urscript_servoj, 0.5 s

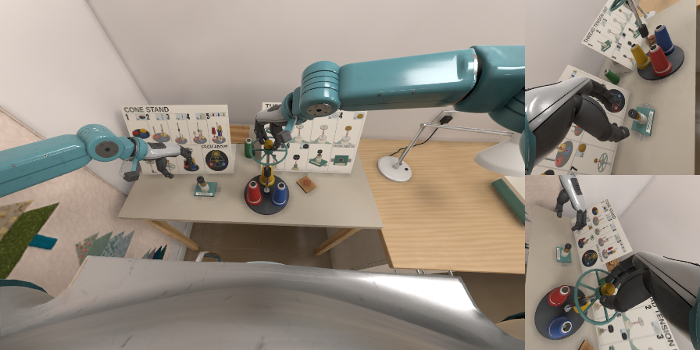R joints 99 25 -104 108 66 -50 48, 447 2 1168, 0 -1 -100, 70 71 -1, 25, tips 15 27 124, 24 67 126, 6 67 125. L joints 50 73 -70 110 75 -39 -5, 423 302 1052, 0 0 -100, -76 65 0, 52, tips 15 -13 125, 23 -80 126, 6 -81 125. Torso joints 491. Base. Head 3 56. Camera 93 3 1535, 55 3 -83, 5 -100 0
servoj([1.7286, 0.4450, -1.8171, 1.8779, 1.1507, -0.8748, 0.8396]) # right
rq_move(188) # right
set_thumb([0.015, 0.027, 0.124]) # right
set_index([0.024, 0.067, 0.126]) # right
set_middle([0.006, 0.067, 0.125]) # right
servoj([0.8811, 1.2708, -1.2216, 1.9161, 1.3130, -0.6757, -0.0834]) # left
rq_move(116) # left
set_thumb([0.015, -0.013, 0.125]) # left
set_index([0.023, -0.080, 0.126]) # left
set_middle([0.006, -0.081, 0.125]) # left
set_torso([0.491])
set_base([0.000, 0.000, 0.0000])
set_head([0.0500, 0.9858])

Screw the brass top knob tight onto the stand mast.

servoj([1.6149, 0.4254, -1.6751, 1.5441, 1.9228, -0.9091, -0.5727]) # right
set_thumb([0.015, 0.026, 0.124]) # right
servoj([0.8854, 1.2739, -1.2193, 1.9203, 1.3165, -0.6813, -0.0830]) # left
set_thumb([0.015, -0.013, 0.124]) # left
set_torso([0.488])
set_base([0.000, 0.000, 0.0003])
